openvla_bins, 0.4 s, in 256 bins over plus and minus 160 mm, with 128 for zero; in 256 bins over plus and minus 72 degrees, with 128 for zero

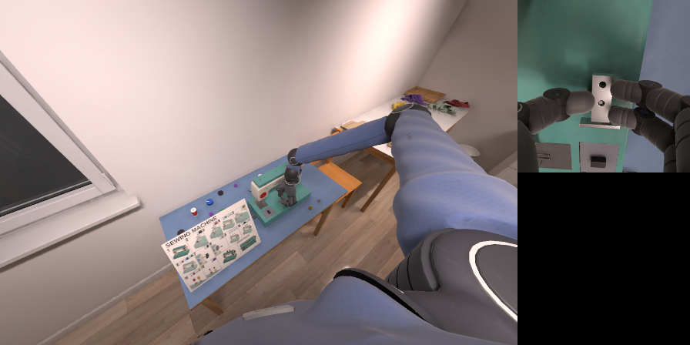R 166 181 1104, -5 70 71, 57 60 -56, 14, tips 0 -21 160, 15 16 160, -15 16 160. Base. Head -20 45. Camera 1745, 0 -70 -71

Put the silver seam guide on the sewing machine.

128 135 135 127 129 127 1 128 128 128 128 128 128 128 128 128 128 128 128 128 128
